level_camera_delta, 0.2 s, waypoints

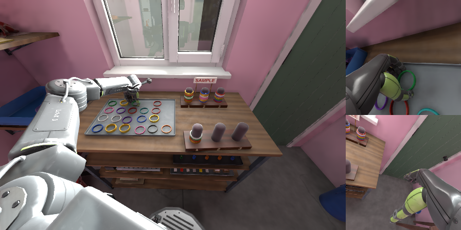R 520 156 163, 0 100 0, 39 0 92, 96, tips 15 -12 123, 21 106 124, 4 106 125, -13 107 122, -28 104 102. L -261 487 652, 0 100 0, 60 0 -80, 55, tips 15 -9 125, 21 -80 126, 4 -78 126, -12 -77 122, -28 -71 109. Base. Head 23 43. Camera 510, 0 68 73, 100 0 0

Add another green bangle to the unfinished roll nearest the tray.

R500500500500500500500 L515471481500500500486t500501500i500505500m500499500r500506500l500505500 B500500500
